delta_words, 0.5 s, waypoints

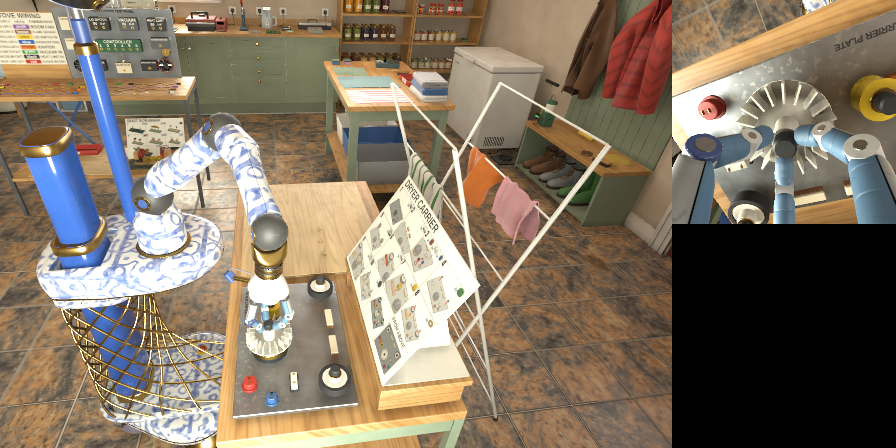R -133 732 670, -7 100 -5, 66 8 74, 23, tips 0 -19 146, 17 9 145, -17 10 144. Base. Camera 837, 2 56 83, 100 -4 0

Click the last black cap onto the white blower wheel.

R left 14 up 39 away 13 tipaway 1 tipright 1 open 23t500485501i512508502m487507502 B500500500
